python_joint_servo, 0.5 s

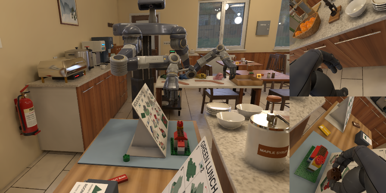R joints 44 72 -96 107 36 -102 107, 478 -217 216, 0 0 -100, 69 -73 0, 23, tips 16 28 124, 24 67 125, 6 66 125, -10 43 56, -22 42 51. L joints 90 37 -42 101 58 -99 -38, 371 463 245, 0 0 -100, -97 24 -1, 42, tips 15 -18 124, 24 -75 126, 7 -75 125, -10 -40 66, -22 -40 59. Torso joints 689. Base. Camera 1182 -913 548, -78 56 -29, 59 81 -3
right.servo_j([0.766, 1.256, -1.672, 1.865, 0.624, -1.784, 1.861])
right.gripper.move(0.023)
right.move_thumb(0.016, 0.028, 0.124)
right.move_index(0.024, 0.067, 0.125)
right.move_middle(0.006, 0.066, 0.125)
right.move_ring(-0.010, 0.043, 0.056)
right.move_little(-0.022, 0.042, 0.051)
left.servo_j([1.576, 0.647, -0.737, 1.764, 1.011, -1.722, -0.666])
left.gripper.move(0.042)
left.move_thumb(0.015, -0.018, 0.124)
left.move_index(0.024, -0.075, 0.126)
left.move_middle(0.007, -0.075, 0.125)
left.move_ring(-0.010, -0.040, 0.066)
left.move_little(-0.022, -0.040, 0.059)
torso.move(0.689)
base.move(0.000, 0.000, 0.000)

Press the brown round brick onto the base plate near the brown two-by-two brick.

right.servo_j([0.695, 1.183, -1.700, 1.735, 0.573, -1.777, 1.959])
right.gripper.move(0.009)
right.move_thumb(0.019, 0.056, 0.113)
right.move_index(0.022, 0.050, 0.119)
right.move_middle(0.006, 0.053, 0.119)
right.move_ring(-0.011, 0.042, 0.056)
right.move_little(-0.021, 0.041, 0.051)
left.servo_j([1.577, 0.644, -0.738, 1.763, 1.010, -1.720, -0.669])
left.move_little(-0.021, -0.040, 0.059)
torso.move(0.690)
